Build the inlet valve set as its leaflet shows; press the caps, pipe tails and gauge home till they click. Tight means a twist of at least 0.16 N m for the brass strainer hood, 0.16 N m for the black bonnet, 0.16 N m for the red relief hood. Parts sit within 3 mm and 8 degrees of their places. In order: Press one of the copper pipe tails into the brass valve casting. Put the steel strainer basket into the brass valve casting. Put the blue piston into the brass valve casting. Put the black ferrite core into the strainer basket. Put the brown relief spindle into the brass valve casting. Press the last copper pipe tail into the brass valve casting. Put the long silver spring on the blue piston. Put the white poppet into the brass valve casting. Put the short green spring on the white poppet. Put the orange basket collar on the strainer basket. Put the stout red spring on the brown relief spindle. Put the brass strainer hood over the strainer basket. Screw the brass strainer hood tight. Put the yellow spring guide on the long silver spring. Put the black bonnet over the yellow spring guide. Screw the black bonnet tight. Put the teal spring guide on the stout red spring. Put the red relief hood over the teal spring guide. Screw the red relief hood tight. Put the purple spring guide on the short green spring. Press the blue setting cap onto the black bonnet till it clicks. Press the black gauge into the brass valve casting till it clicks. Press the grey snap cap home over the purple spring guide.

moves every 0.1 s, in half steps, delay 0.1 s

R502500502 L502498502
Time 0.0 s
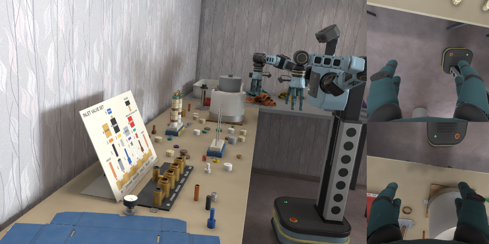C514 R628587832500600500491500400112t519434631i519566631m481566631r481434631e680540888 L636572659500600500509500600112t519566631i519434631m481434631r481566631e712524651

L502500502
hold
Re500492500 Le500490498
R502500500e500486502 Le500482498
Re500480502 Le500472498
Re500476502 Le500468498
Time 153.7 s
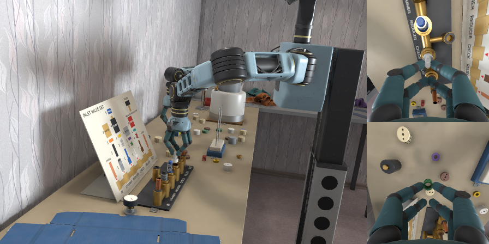C514 R493599634500600500600500494014t519485631i519516631m481510629r481490629e559537673 L501604558502600500408502540006t519511630i519489630m481495628r481505628e532518496

Rt500508497i500486495m500493498r500507498 L502510502
R502498500t500509497i500484494m500492497r500509497 L504508500
Ri500485494r500506498 L504508500
Rt500508497i500488495m500497499r500502499 L504508500
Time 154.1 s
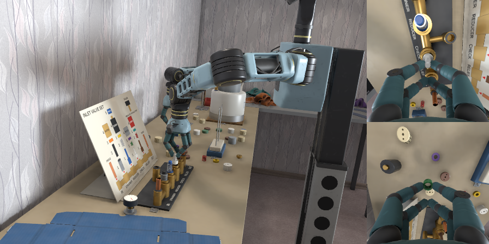C514 R493599634500600500600500494013t519486631i519515631m481507628r481494628e559537673 L501606558502600500408501540006t519511630i519489630m481495628r481505628e532519496

Rt500506498i500490496m500499500r500499500 L502510502
Rt500505498i500492497m500502500r500498500 L502510502
Rt500504499i500493498m500503501r500498501 L502512502
Rr500498501 L502514500
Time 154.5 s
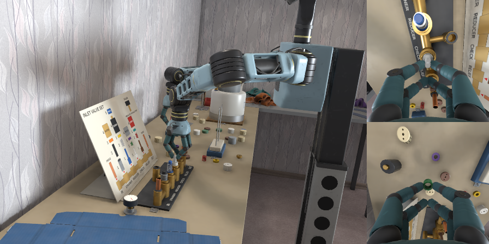C514 R493599634500600500600500494014t519485631i519515631m481508628r481492628e559537673 L501608559502600501408501540006t519511630i519489630m481495628r481505628e532520497

Rt500505498i500491497m500500501r500500501 L502514500
Rt500506498m500499500r500501500 L502514500
L502514500
Rt500505499i500492498m500501500r500500499 L502514500
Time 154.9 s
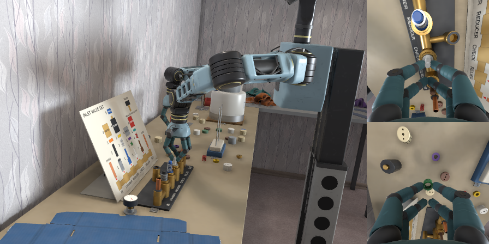C514 R493599634500600500600500494014t519485631i519516631m481508629r481492629e559537673 L501610559502600500408501540006t519511630i519489630m481495628r481505628e531521497

Rt500504499i500493498r500498500 L504512500
Rt500503499i500494498m500503501r500497501 L504510500
Ri500495498m500503501r500497501
Rt500502499i500496498m500503501r500497501
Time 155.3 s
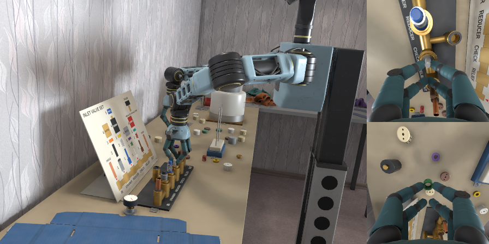C514 R493599634500600500600500494014t519485631i519516631m481510629r481490629e559537673 L501612558501600500408501540005t519511630i519489630m481495628r481505628e531522497

hold
Rt500504498i500492497m500498499r500501499
Rt500507498i500488496m500494498r500506498
Rt500511496i500484493m500489495r500511495
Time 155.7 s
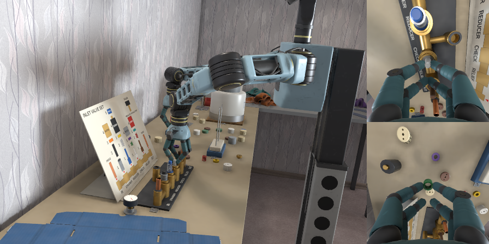C514 R493599634500600500600500494014t519485631i519516631m481510629r481490629e559537673 L501612558501600500408501540005t519511630i519489630m481495628r481505628e531522498

Rt500512495i500481492m500487494r500513495
Rm500491496r500509496 L502498500500500500500
hold
hold
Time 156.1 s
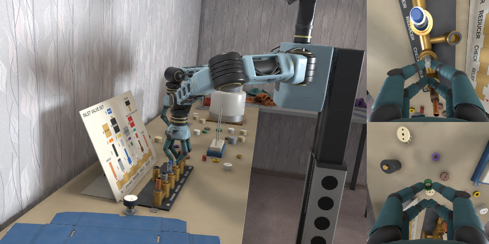C514 R493599634500600500600500494013t519486630i519515631m481506628r481494627e559537673 L501612558501600500408501540005t519511630i519489630m481495628r481505628e531522498

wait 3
Lm500524483r500476483
Lm500523483r500477483
Rt500510496i500483493m500493497r500506497 Lt500486494i500523487m500516489r500484489
Rt500509497i500485494m500496498r500504498 L502502500t500496498i500507497m500503497r500497497
Rt500507497i500487495m500497499r500503499 Lt500501500i500499500m500495500r500504500
Rt500507498i500488496m500498500r500501500 Lt500503500i500497500m500493501r500507501
Rt500506498i500489496m500499500r500501500 L504496500500500498500t500505500i500495500m500491501r500510501
Ri500490497 L504470500t500508500i500493500m500489502r500511502
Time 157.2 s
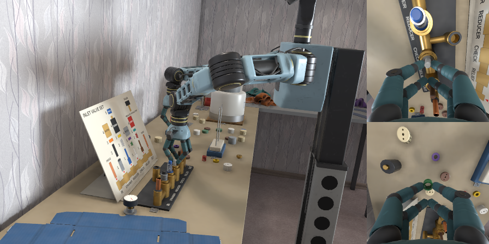C514 R493599634500600500600500494013t519486631i519515631m481507628r481493628e559537673 L501612558501600500408501540011t519513630i519486630m481490628r481510628e531522498

Rt500505498i500491497m500500499r500499500 L514444492500500500500t500507501i500494501m500491502r500509502
Ri500492497m500502500r500498500 L544438470500500502500t500504501m500493502r500506502
Rt500504499i500493498m500503501r500497501 L570450450t500501501r500504502
Rm500501501r500499501 L574470446500500502500m500498501
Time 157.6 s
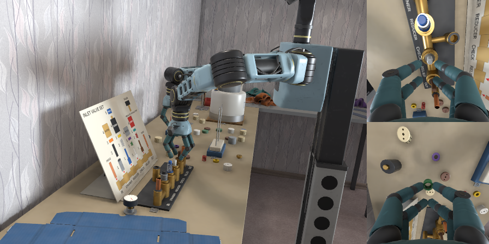C514 R493599635500600500600500494014t519486631i519516631m481508628r481492628e559537673 L504605556501600500408501540024t519520631i519480631m481481630r481519630e535518491

Rt500507498i500488496m500497499r500503499 L558484458
Ri500487495m500495498r500505498 L536494476
Ri500488496m500497499r500504499
Rt500506498i500491497m500501500r500500501 Lm500501500r500499500
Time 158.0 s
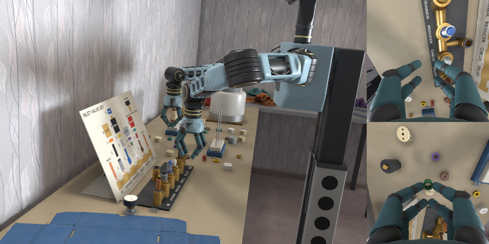C514 R493599634500600500600500494013t519486631i519515631m481507628r481493628e559537673 L513602550500600501408500540024t519520631i519480631m481479631r481521631e540518484

Rt500505499i500493498m500502501r500498501
Rt500504499i500494498m500503501r500497501
Rt500503499i500495498m500503501r500496501
Ri500496499m500504501r500496501 Lm500500501
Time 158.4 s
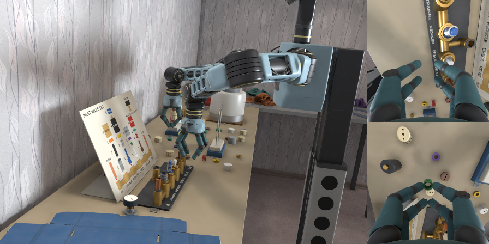C514 R493599634500600500600500494014t519485631i519516631m481509629r481491629e559537673 L513602550501600500408501540024t519520631i519480631m481480631r481520631e540518484

Lt500508502i500492502m500492502r500508502
Lt500523504i500477504m500477504r500523504
Rt500502499 Lt500537502i500462502m500463502r500537502
Lt500537498i500461498m500461498r500539498
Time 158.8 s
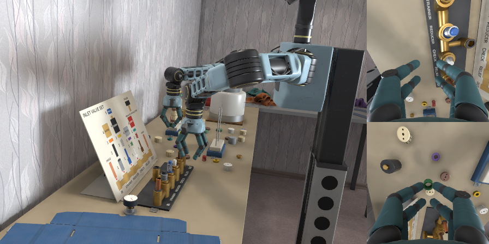C514 R493599634500600500600500494015t519486631i519517632m481512630r481488630e559537673 L513602550501600500408501540049t519534634i519468634m481468634r481532634e540518484

Lt500525496i500472496
hold
hold
hold
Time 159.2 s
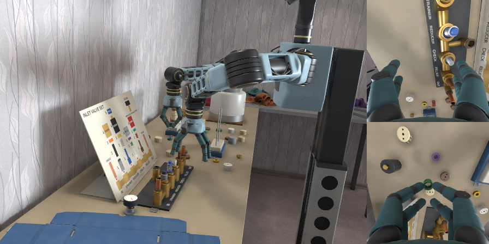C514 R493599634500600500600500494015t519485631i519516632m481512630r481488630e559537673 L513602550501600500408501540112t519565631i519436632m481436631r481564632e540518484

Rt500504499i500492497m500498499r500502499 Lt500493500i500507500m500507500r500494500
Rt500507498i500487496m500493498r500507498 Lt500488500i500512500m500512500r500489500
Rt500509497i500485494m500490496r500510496 Lt500489500m500512500r500489500
Rm500492497r500508497 Lt500489499i500511499m500511499r500490499
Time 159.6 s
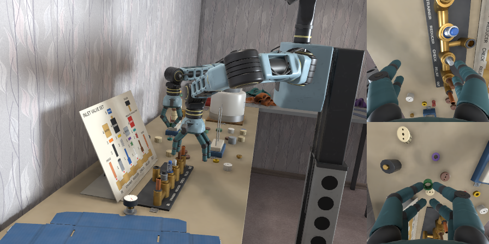C514 R493599634500600500600500494013t519485631i519515631m481507628r481493629e559537673 L513602550501600500408501540094t519555631i519444632m481445631r481556632e540518484

Rt500507498i500489496m500498499r500502499 Lt500489500i500511500m500511500r500490500
Rt500506498i500491497m500501501r500499500 Lt500489495i500511496m500511495r500489498
Rt500504499i500493498m500503501r500497501 Lt500487487i500512489m500512488r500489492
Ri500494498m500504501r500496501 Lt500484482i500515485m500516484r500488487
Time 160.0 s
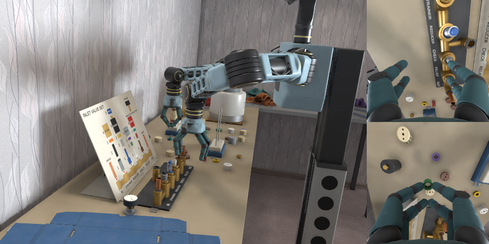C514 R493599634500600500600500494014t519485631i519515632m481508629r481492628e559537673 L513602550501600500408501540068t519541627i519457628m481458628r481544630e540518484

Rt500503499i500495498m500504501 Lt500486485i500515484m500515484r500484483
Ri500496498r500497501 Lt500495494i500511488m500508491r500486486
Rt500503499m500503501r500497501 Lt500497497i500505494m500505495r500495494
Rt500504499i500494498m500500501r500500501 Li500503496m500502497r500496495
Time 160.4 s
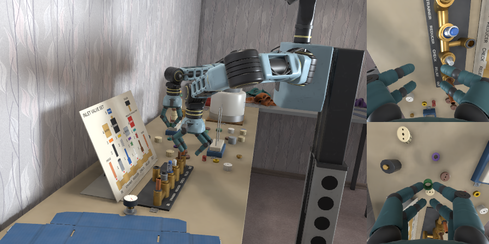C514 R493599634500600500600500494015t519485631i519516631m481511629r481489629e559537673 L513602550501600500408501540041t519529613i519472613m481471614r481529614e540518484

Rt500506498i500490497m500496499r500504499 Lt500494497i500507498m500509497r500493499
Rt500507498i500488496m500494498r500506498 Lt500497499i500505498m500505498r500494498 B499505500
Rt500506498i500490497m500496498r500504498 Lt500491496i500513494m500513494r500486493 B496513500
Rt500505499i500493498m500500499r500499500 L502500496500498500500t500502500i500497500m500497500r500502499 B493524499
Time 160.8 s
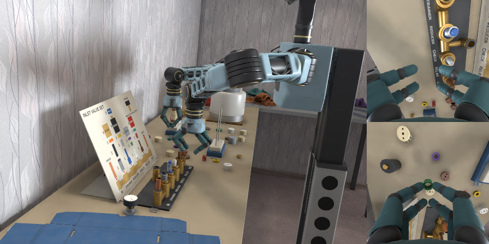C514 R493599633500600500600500494014t519486631i519516631m481508628r481493628e559537671 L513602548501600500408501540030t519524611i519478610m481478610r481522611e540518482

Rt500504499i500494498m500503501r500497501 Lm500495501r500505500 B490533499
Rt500503499i500495498r500496501 L502500490i500492503 B487541500
Ri500495499m500504502 B485548500
Rt500502499i500496499r500497501 B484554499
